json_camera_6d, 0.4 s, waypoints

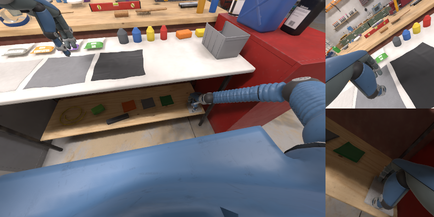R 295 -26 1094, 0 58 82, -14 -81 57, 76, tips 26 24 198, 37 126 200, 7 126 200, -22 126 194. L -460 -300 528, 0 58 81, 19 80 -57, 48, tips 27 -38 198, 37 -111 199, 7 -112 199, -22 -113 194. Camera 1171, 0 -58 -81
{"right": {"position": [0.295, -0.026, 1.094], "rotation": [-0.990, 0.118, -0.081, -0.143, -0.808, 0.572], "gripper": 0.076, "thumb": [0.026, 0.024, 0.198], "index": [0.037, 0.126, 0.200], "middle": [0.007, 0.126, 0.200], "ring": [-0.022, 0.126, 0.194]}, "left": {"position": [-0.460, -0.300, 0.528], "rotation": [0.982, -0.153, 0.110, 0.188, 0.798, -0.572], "gripper": 0.048, "thumb": [0.027, -0.038, 0.198], "index": [0.037, -0.111, 0.199], "middle": [0.007, -0.112, 0.199], "ring": [-0.022, -0.113, 0.194]}}

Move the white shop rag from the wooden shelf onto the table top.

{"right": {"position": [0.295, -0.024, 1.096], "rotation": [-0.990, 0.117, -0.082, -0.143, -0.808, 0.572], "gripper": 0.076, "thumb": [0.027, 0.024, 0.198], "index": [0.037, 0.126, 0.200], "middle": [0.007, 0.126, 0.200], "ring": [-0.022, 0.126, 0.194]}, "left": {"position": [-0.460, -0.300, 0.528], "rotation": [0.982, -0.153, 0.111, 0.189, 0.798, -0.573], "gripper": 0.049, "thumb": [0.027, -0.037, 0.198], "index": [0.037, -0.112, 0.199], "middle": [0.007, -0.112, 0.200], "ring": [-0.022, -0.113, 0.194]}}
